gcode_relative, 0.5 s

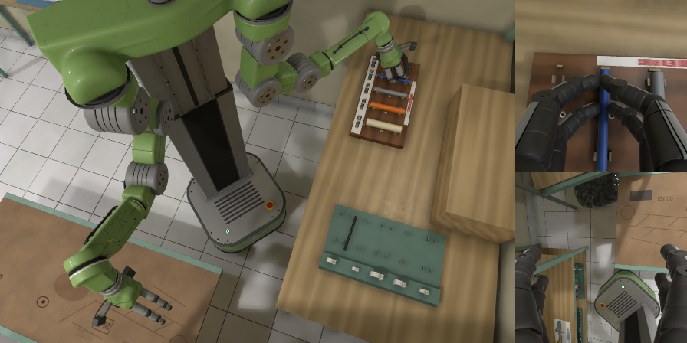R 420 -421 137, 30 -2 -95, -72 -66 -21, 126, tips 18 -74 147, 18 74 147, -18 74 147, -18 -74 147. L 171 722 47, 44 37 -82, 65 -76 0, 0, tips 18 4 146, 18 -9 146, -18 -8 146, -18 15 146. Base. Camera 654 -120 1094, -38 16 -91, 52 85 -7

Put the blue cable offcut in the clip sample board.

T2 G91 G1 X0.0 Y0.0 Z0.0 A0.0 B0.0 C0.0 S23.8
T2 M100 (thumb) 0.0 19.3 0.9
T2 M100 (index) 0.0 -14.4 2.4
T2 M100 (middle) 0.0 -16.0 2.2
T2 M100 (ring) 0.0 9.3 1.9
